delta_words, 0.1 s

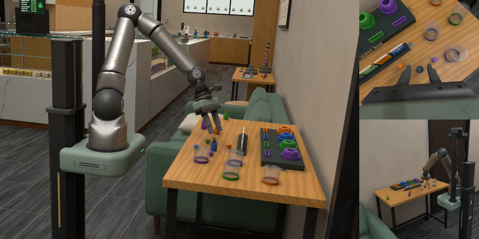R 161 400 1438, 37 87 -34, -68 0 -73, 42. Base. Camera 488, 1 25 97, 100 -6 0

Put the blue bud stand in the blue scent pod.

R right 1 down 19 tipaway 0 B500500500
